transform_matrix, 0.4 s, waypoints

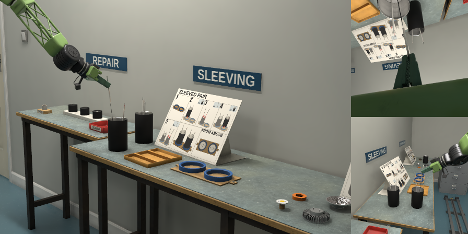R 755 9 294, 75 34 -57, -47 88 -8, 4. Base. Camera 835 -2252 627, 10 97 -21, 100 -10 1
matrix: -0.475 -0.468 0.746 0.755 -0.326 0.880 0.345 0.009 -0.818 -0.080 -0.570 0.294; gripper: 0.004
base: 0.000 0.000 0.000

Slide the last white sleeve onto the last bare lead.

matrix: -0.474 -0.468 0.746 0.754 -0.326 0.880 0.345 0.008 -0.818 -0.080 -0.570 0.286; gripper: 0.000
